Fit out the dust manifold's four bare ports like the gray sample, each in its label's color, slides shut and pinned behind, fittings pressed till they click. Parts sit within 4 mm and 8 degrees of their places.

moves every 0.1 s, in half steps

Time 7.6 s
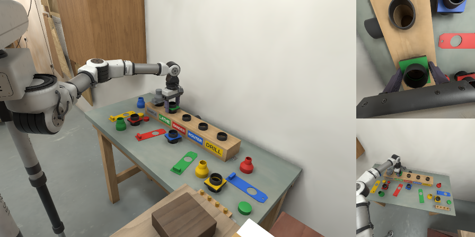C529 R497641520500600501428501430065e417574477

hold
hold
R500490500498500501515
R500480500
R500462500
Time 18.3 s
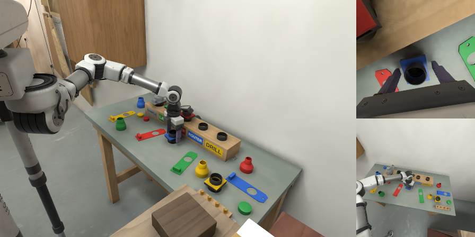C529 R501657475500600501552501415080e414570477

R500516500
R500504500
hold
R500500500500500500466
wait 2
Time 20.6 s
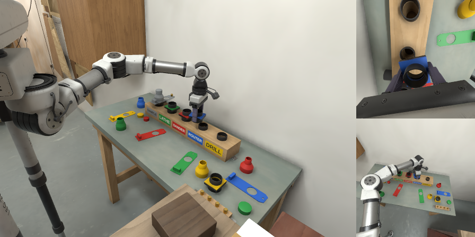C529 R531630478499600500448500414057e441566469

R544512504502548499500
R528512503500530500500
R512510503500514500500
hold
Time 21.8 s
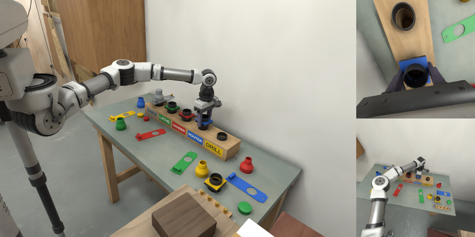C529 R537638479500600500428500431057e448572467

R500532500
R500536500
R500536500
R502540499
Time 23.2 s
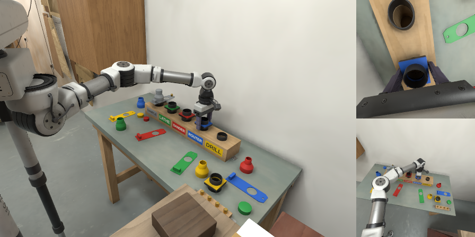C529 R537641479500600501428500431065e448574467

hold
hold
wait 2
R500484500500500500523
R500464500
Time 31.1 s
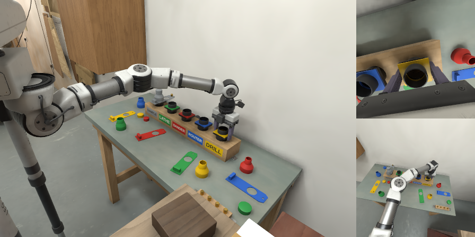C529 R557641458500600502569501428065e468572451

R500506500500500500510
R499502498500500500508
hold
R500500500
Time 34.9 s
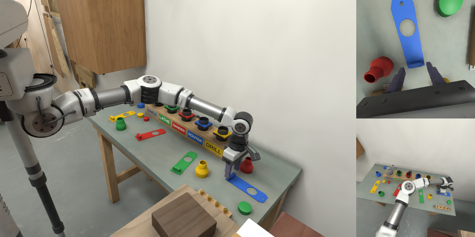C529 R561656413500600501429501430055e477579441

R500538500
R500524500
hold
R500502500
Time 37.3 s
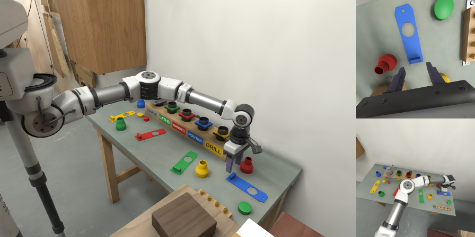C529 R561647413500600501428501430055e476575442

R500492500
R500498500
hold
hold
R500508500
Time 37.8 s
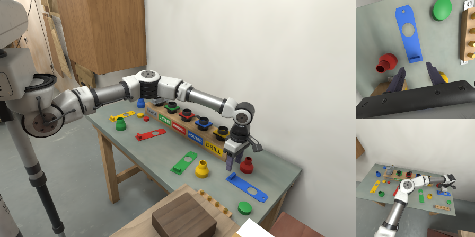C529 R561646413500600501428501430055e476574442

R500518500
R500532500500498500500
R501544502
R503552501
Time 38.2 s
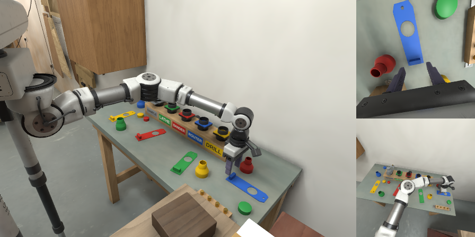C529 R561652413500600501429501430055e477578442

R502550499500498500500
R500536500
R500524500
R500510500
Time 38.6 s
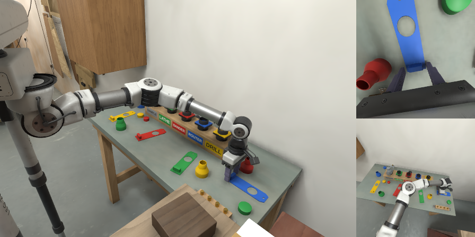C529 R561660413500600501430501429055e477582441

hold
R500500500500500500466
hold
hold
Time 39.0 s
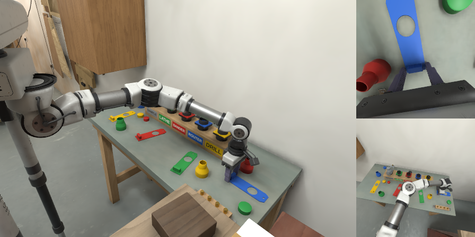C529 R561661413500600501430501429049e477582441

hold
hold
hold
R500500500500500500506
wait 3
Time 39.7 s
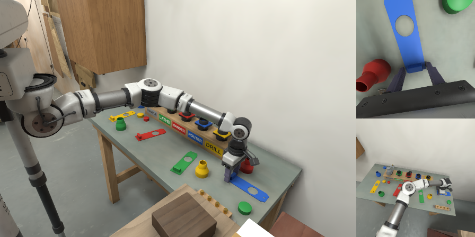C529 R561661413500600501430501429055e477582441

R500492500
R500482500
R500468500
R500454500
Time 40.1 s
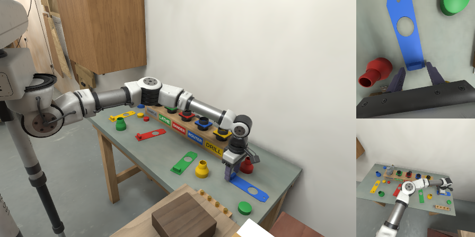C529 R561657413500600501430501429055e477580441

R500448500
R500450500
R500460500
R500478500
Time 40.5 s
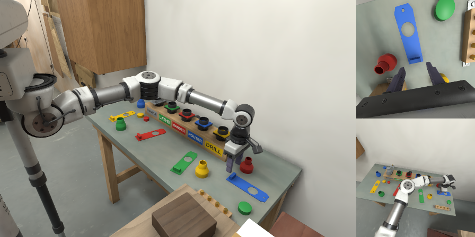C529 R561647413500600501430501429055e476575442

R500492500
R500498500
hold
hold
R500508500
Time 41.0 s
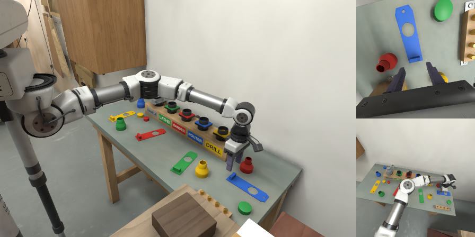C529 R561645413500600501430501429055e476574442

R500518500
R502532499
R502544499500498500500
R502552499
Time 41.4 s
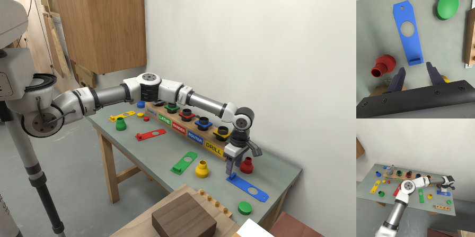C529 R561652413500600501430501428055e477578441

R502550499
R500536500
R500524500
hold
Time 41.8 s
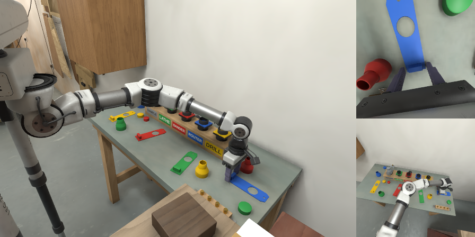C529 R561660413500600501430501428055e478582440

hold
R500500500500500500466
hold
hold
hold
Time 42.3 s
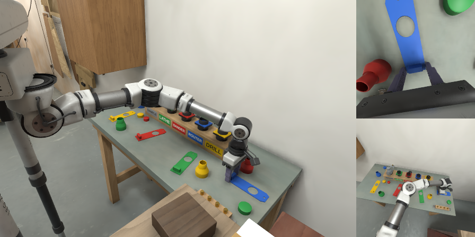C529 R562660413500600501430501428043e478582440

hold
hold
hold
hold
R489486505500492500500
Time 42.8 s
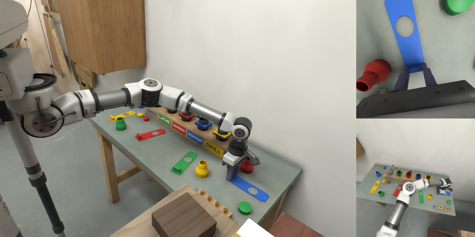C529 R561660413500600501431501428033e478582440

R472466511500480500500
R446432522498464501500
R423408533498448501500
R401398543500434500500
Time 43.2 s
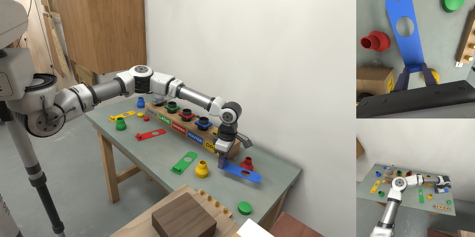C529 R549645418501600501456501410033e468573451

R387402547499426503500e398430575
R382428549499422503500
R382456549499420503500
R382480549499420503500
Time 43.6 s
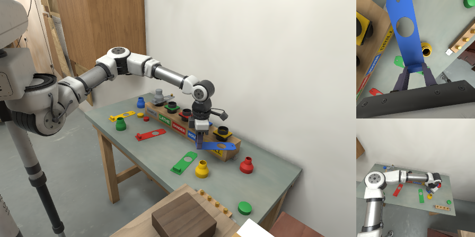C529 R524631429501600501512501401033e446559465

R384494549498422501500
R389502546500426500500
R403508542500432500500
R431512538498448501500
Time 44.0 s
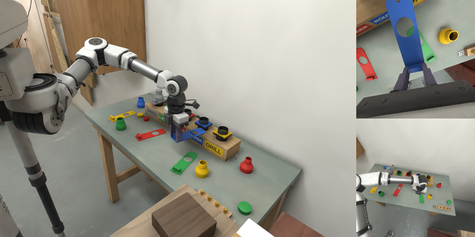C529 R502632438501600501560500420033e422553472

R462516533498466501500
R494518529501482502500
R513518525
R517512519
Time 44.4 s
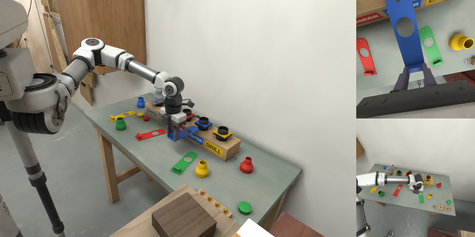C529 R501635444500600501569501427033e418553473

R512506512
R507502506
hold
hold
hold
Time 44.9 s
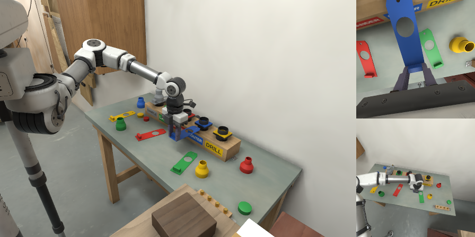C529 R502636445500600501569501427033e419554473

R507500506
R512500512
R512500512
R509498509
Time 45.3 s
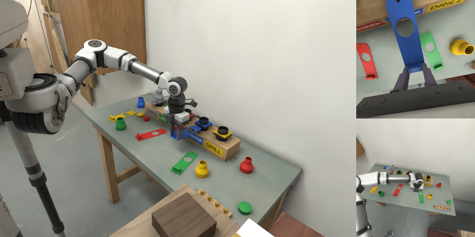C529 R504636447500600501569501427033e420555473

R507500506
R506500504
R503502503
R503504503
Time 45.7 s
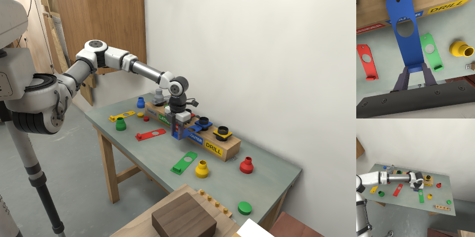C529 R505636448500600501569501427033e421555473

R503506503
R503506503
R502504504499500498500
hold
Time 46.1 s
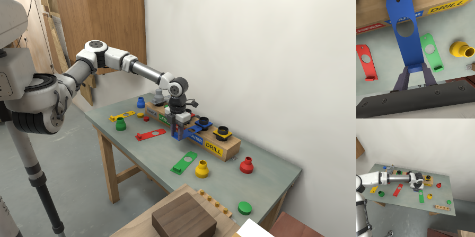C529 R505637448501600501569500427033e421555473

R502502505500500500500
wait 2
R502502504
R501502502
hold
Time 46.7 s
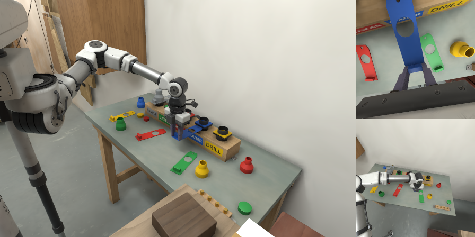C529 R505637448501600501569500427033e421556473

R502502504
hold
R503502503
hold
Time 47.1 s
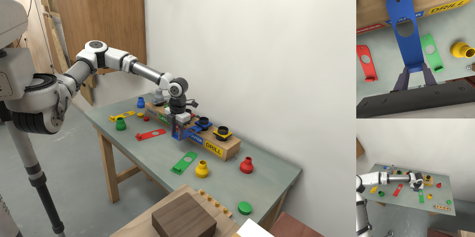C529 R505637448501600501569500428033e421556473

hold
R499500498
R497500497
R496494495
R497488499
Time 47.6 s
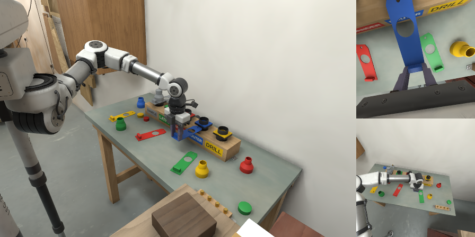C529 R505637447501600501569500427033e421555473

R500488500
R501490502
R503494503
R503498503
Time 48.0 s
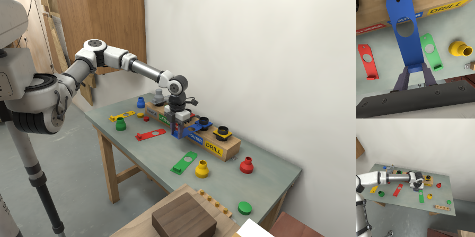C529 R505635448501600501569500427033e420554473

R503502501
R502506504
R502508504
R503508503
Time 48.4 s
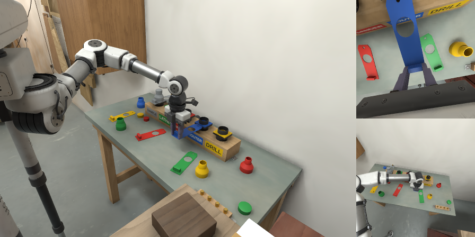C529 R505635448501600501569500427033e420555473

R502506499
R500504500
hold
hold
R503500501
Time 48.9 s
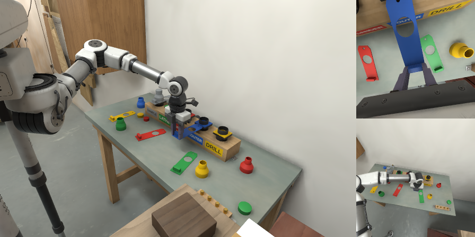C529 R505636448502600502569500427033e421555473

R507498506
R518498516
R527500525
R539502537
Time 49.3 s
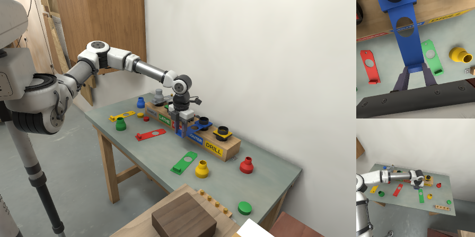C529 R510635452501600501569500427033e423556473

R547502545
R551502549
R554504550
R573504570
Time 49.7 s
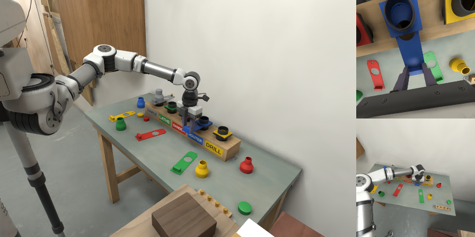C529 R520635462499600500569501428033e430559472

R564510559
R542500540
R532498532
R524500524
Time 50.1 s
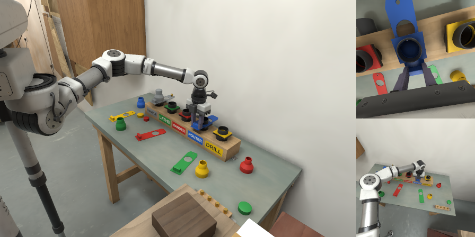C529 R529636471500600501569500427033e439563470

R516502515
R507500506
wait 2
R500500500500500500510
R500500500500500500508
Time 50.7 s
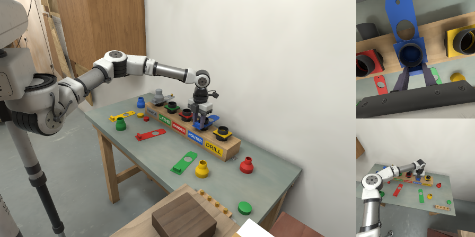C529 R530636472500600501569501427033e440564469

hold
hold
hold
hold
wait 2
